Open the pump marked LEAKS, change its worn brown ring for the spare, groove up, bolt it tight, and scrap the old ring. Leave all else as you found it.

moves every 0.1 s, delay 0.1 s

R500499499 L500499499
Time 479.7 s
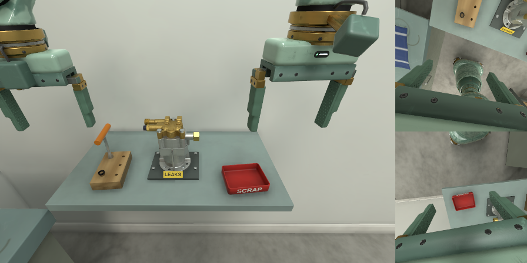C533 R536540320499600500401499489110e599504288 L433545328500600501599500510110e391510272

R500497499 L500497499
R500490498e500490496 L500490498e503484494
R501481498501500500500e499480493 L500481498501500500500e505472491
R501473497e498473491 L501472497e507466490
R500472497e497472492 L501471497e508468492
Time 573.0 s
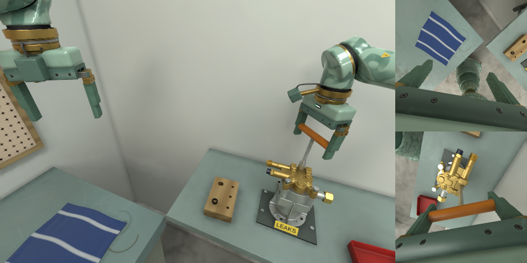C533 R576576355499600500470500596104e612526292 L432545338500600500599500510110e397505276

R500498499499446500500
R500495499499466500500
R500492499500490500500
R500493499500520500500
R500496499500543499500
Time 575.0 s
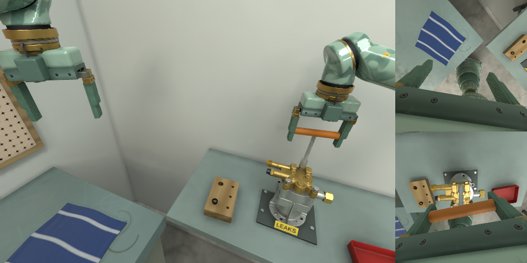C533 R576573355499600499589501454104e612532293 L432545338500600500599500510110e397505276

R500499499500556500500
R499499499500557500500
R499499499500557499500
R500499500500557499500
R500499500500557500500
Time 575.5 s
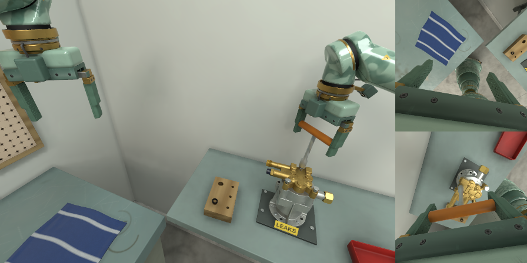C533 R576573355499600500508500400104e612535294 L432545338500600500599500510110e397505276

R500499499500557500500
R499499499500556500500
R499499500500556500500
R500499500500553500500
R500501499500534500500
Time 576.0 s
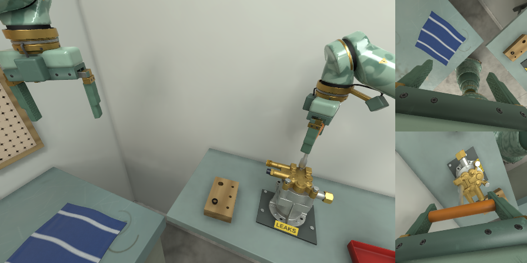C533 R576573355499600500419499442104e612539295 L432545338500600500599500510110e397505276

R500503499500512500500
R500504499500502500500
R500504499
hold
hold
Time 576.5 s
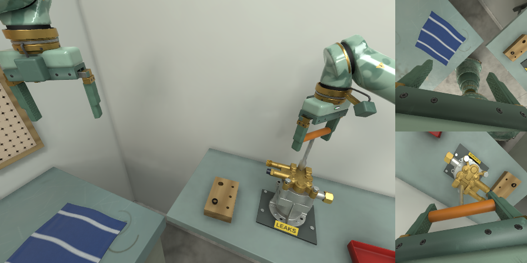C533 R576576355499600500409499459104e612541295 L432545338500600500599500510110e397505276

hold
R500499499500477500500
R500499499500454500500
R500499499500444500500
R500499499500443499500
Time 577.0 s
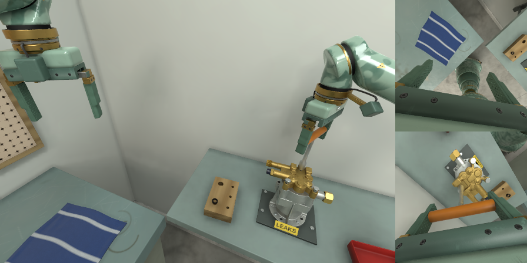C533 R576576355499600500426499432104e612540294 L432545338500600500599500510110e397505276

R500499499500443499500
R501499499500442500500
R501499499499443500500
R501499499500442500500
R501499499500443499500
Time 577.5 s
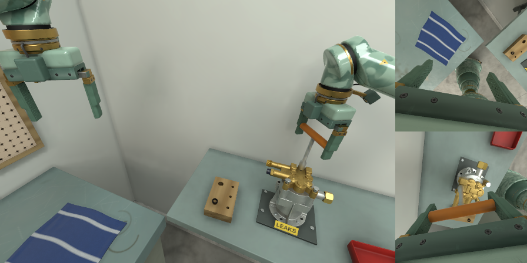C533 R576575355498600500521500402104e613535293 L432545338500600500599500510110e397505276

R501499499500442499500
R501499499500443499500
R501499499500442500500
R501499499500442500500
R501499499500442499500
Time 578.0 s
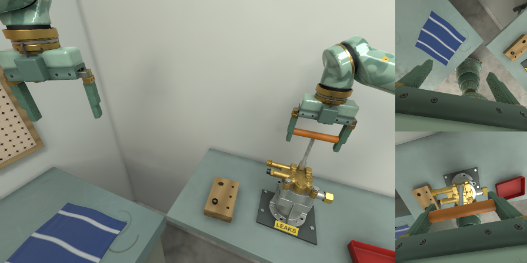C533 R576575355499600500595501469104e613532293 L432545338500600500599500510110e397505276

R500499499500442499500
R501499499500442499500
R501499499500442500500
R501499500500443500500
R500499500500442499500
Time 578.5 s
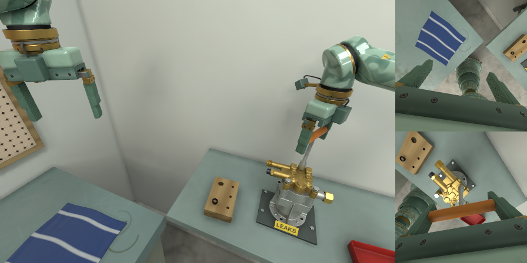C533 R576575355499600500575501566104e613529292 L432545338500600500599500510110e397505276

R500499499500442499500
R500499499500442500500
R500499499500443500500
R500499499500442500500
R500499499500442500500
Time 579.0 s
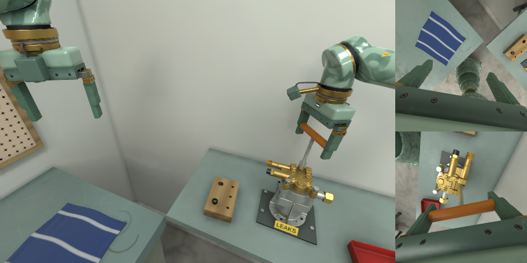C533 R576575355499600500480500598104e612526292 L432545338500600500599500510110e397505276

R500499499499443500500
R500498499499446500500
R500495499500465500500
R500492498500490500500
R500493498500520499500
